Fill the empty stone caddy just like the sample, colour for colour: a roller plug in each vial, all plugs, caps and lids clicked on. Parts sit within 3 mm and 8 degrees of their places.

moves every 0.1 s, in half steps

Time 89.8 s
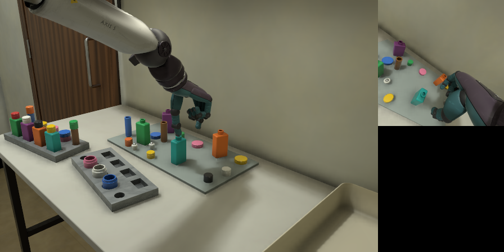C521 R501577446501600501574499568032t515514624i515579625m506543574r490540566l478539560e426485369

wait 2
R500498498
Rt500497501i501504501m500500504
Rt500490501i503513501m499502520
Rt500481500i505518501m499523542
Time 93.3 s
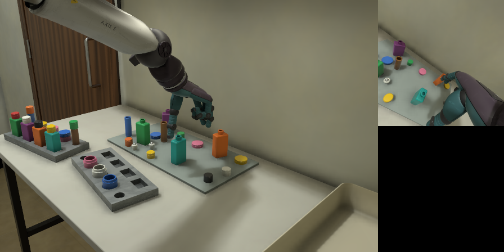C521 R501577446501600501574499568096t515488623i524606624m506606625r490540566l478539560e426485369

R492502503500530500500t500517502i500485502m500488500
R491502505500542500500t500515501i500487500m500489500
R491502507500548500500t500510500i500491500m500488500
R491502505500550500500t500511500i500491500m500488500
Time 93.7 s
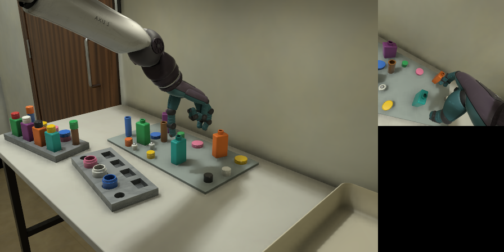C521 R500578447500600501585500552069t515506625i524589626m506592626r490540566l478539560e421485375

R491502507500550500500t500511500i500489500m500488500
R491500505500548498500t500504500i500490500m500489500
R493500505500548498500t500502500i500496500m500495500
R493500505500548498500t500502500i500497500m500496500
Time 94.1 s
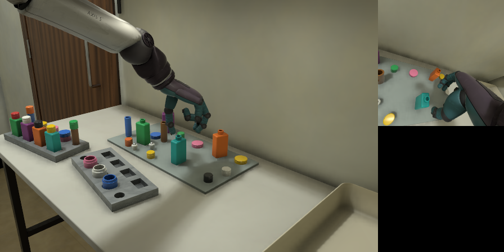C521 R498578448501600501596499527048t515515625i524577626m506578626r490540566l478539560e415486382

R493502505500550500500
R491502507500550500500t500502499i500497499m500497499
R491504505500550500500t500501500i500499500m500499500
R491502505500548500500
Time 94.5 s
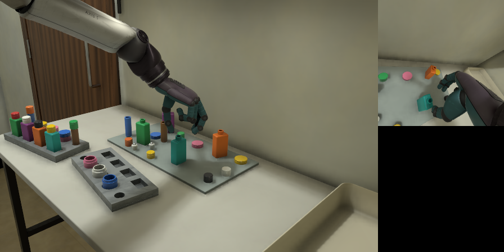C521 R497579450501600501600499499043t515517624i523575625m506575625r490540566l478539560e412489390

R493502505500548500500i500501500
R493502505500548500500
R493504505500548500500
R491504505500548500500
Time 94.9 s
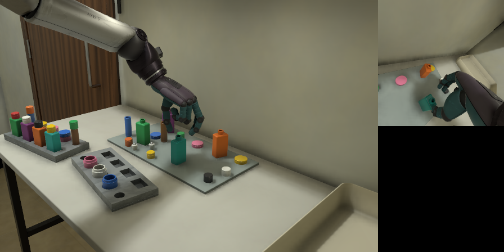C521 R496579451501600501596499473044t515517625i524576625m506576626r490540566l478539560e411492397

R493504505500548500500
R493504505500550502500
R493506505498550502500
R494508503500548502500
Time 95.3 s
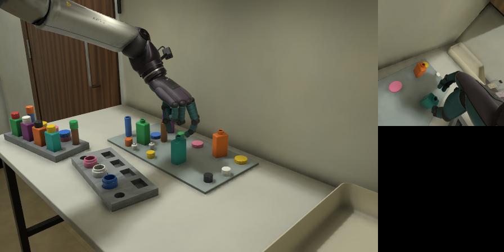C521 R494580452501600500585500447044t515517625i524576625m506576626r490540566l478539560e411498404

R496510502500542500500
R498508500500530500500
hold
R500500496
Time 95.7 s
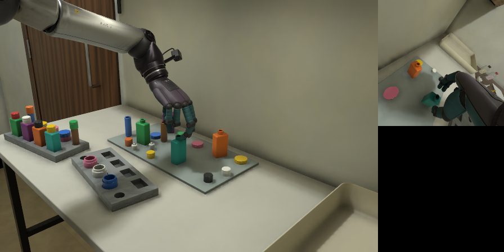C521 R494582453501600500573499432044t515517625i524576625m506576626r490540566l478539560e413502409

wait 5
R501498496
hold
hold
R502528498500498500500t500513500i500488500m500488500
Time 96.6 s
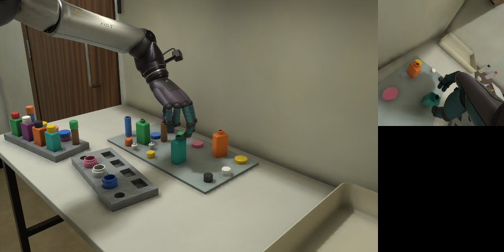C521 R494581452501600500573500431044t515517625i524576625m506576626r490540566l478539560e413502409

R502552498500496500500
R501558496t500512500i500488500m500488500
R500540496t500506498i500497499m500497498
R500518496t501511497i499496499m500495498r500501498l501501498
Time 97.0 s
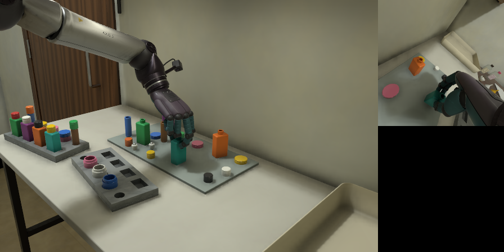C521 R494589452501600500574499432021t515528625i524564626m506564626r490540566l478539560e413504411

Rt502517494i499493497m499493496r500500497
Rr500500497l501500497
Rt501516495i499492498m499492498r500500497l501500497
Rr500500497
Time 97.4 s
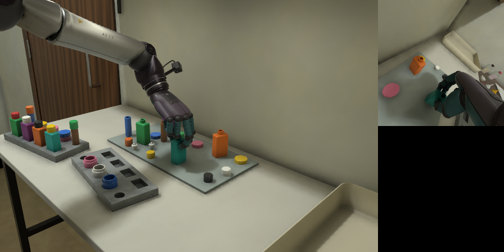C521 R494589452501600500574499433019t515530624i524564625m506564624r490540562l479539556e413504411

Rr500500497l500500498
Rr500501497l500500498
hold
Rr500501498l500501498
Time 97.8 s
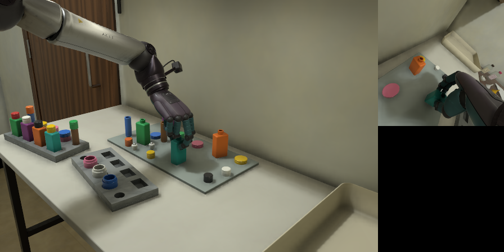C521 R494589452501600500574499433019t515530624i523564625m506564625r490541558l479540553e413504411

hold
R496492499500494500500
R492470499500482498500r500501499l500501499
R480452502498470496500
R466442504497458494500
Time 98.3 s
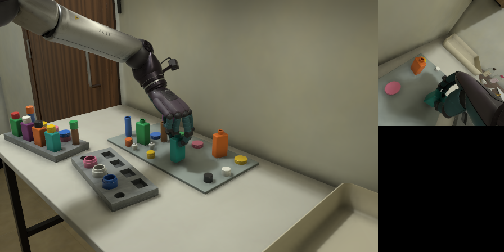C521 R493586453501600499579498438019t515530624i523564625m506564625r490542557l478541552e411501408

R451450508497452494500r499501499l500501499
R441462509497450494500
R433472510497450494500
R429482511495450495500
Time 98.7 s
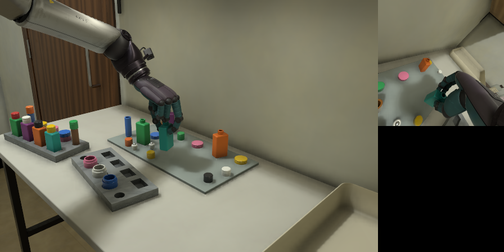C521 R485579454505600498592495462019t515530624i523564625m506564625r490542556l478542551e404494400

R427488509495448495500
R426492507495448495500
R426494505497448494500
R426496503497450494500
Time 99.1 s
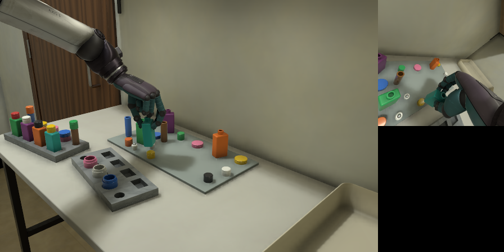C521 R473578456509600498599491490019t515530624i523564625m506564625r490542556l478542551e398488391

R426500503497450494500
R426502501497450494500
R425504499498448496500
R425504497498448496500
